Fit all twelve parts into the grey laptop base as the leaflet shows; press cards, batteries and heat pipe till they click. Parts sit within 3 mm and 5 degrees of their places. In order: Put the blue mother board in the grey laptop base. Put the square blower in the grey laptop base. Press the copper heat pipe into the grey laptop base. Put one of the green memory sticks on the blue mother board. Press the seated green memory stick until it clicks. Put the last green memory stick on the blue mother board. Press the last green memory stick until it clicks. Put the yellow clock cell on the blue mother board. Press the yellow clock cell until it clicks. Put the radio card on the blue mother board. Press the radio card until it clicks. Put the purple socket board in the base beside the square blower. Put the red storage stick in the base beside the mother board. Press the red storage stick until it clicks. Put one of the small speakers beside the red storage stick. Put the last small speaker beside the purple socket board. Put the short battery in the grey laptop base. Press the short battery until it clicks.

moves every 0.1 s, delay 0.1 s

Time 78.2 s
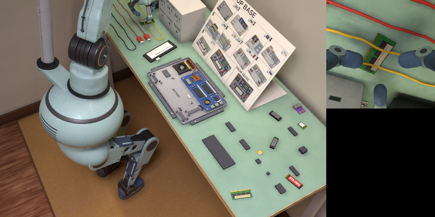C550 R477789627500600500467500594048t500468633i528516633m472515632e456666567

R501504502
R501504501
R501504501
R501504501
R501504501
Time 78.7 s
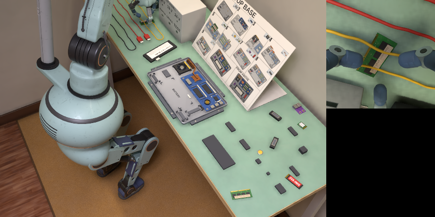C550 R477792628500600500467500594048t500468633i528516633m472515632e457668569

R500504500
R500503500
R500502500
R500501500
hold
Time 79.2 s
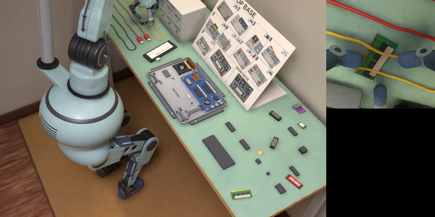C550 R478793628500600500467500594048t500468633i528516633m472515632e457669570

hold
R500501500
R500503500500500499500
R500505500
R500505500
R500505500
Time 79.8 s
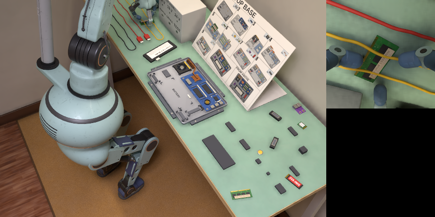C550 R478795628501600500467500594048t500468633i528516633m472515632e457669571

R500505500
R500505500
R500505500
R500500500
hold
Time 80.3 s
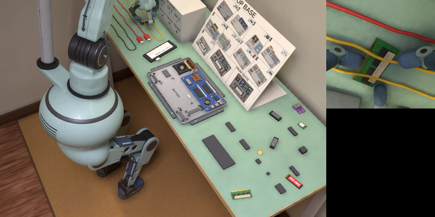C550 R478797628500600500467500594048t500468632i528516632m472516632e458670572

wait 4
R500500499t500504500i496497500m505498500
hold
Rt500504500i496497500
Rt500506500i496498500m504498500
Rt500501500i499500500m504498500
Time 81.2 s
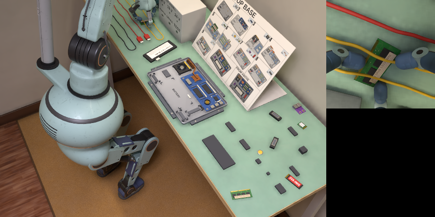C550 R478797628500600500467500594039t500472633i524514633m477514632e458670572

Rm504497500
Rm504496500
Ri501500500m504496500
Rt500502499i498499499m501498499
Rt500504498i495497498m504497497
R500500500t500505498i494496497m505496496
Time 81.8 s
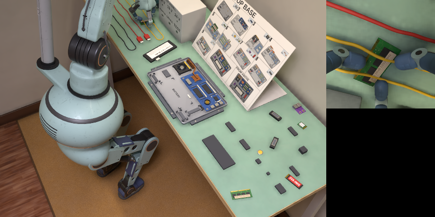C550 R478796628501600500467500594037t500472633i523514633m480513633e458670572

R500497500i496497498m504496497
R500493500i498496499
R500490500
R500488500m501496499
R500491500
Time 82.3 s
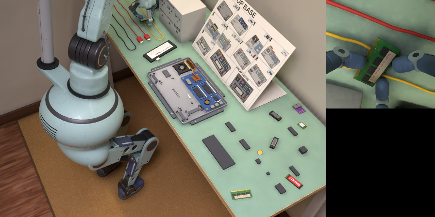C550 R478793628501600500467500594033t500472633i520513632m483513632e457669570

hold
Ri500496499m500495499
hold
R499498499
R494489495501500500500
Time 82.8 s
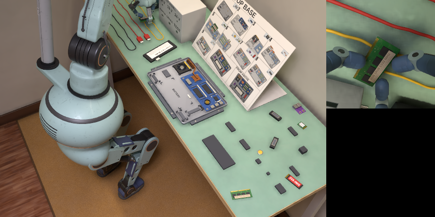C550 R478792628501600500467500594033t500471634i520512632m482512632e457668569

R490479488503500499500
R489475469507500497500t500506496i501496499m499495499
R492478450510500495500
R503485439508500495500
R515491437503500497500
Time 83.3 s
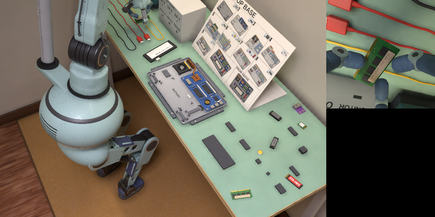C550 R474782615505599510467493594033t500471633i520512631m482512631e449658551

R525495438499504499500
R530497438498509500500
R532498442497520501500
R534499446498530502500
R533500452499537502500
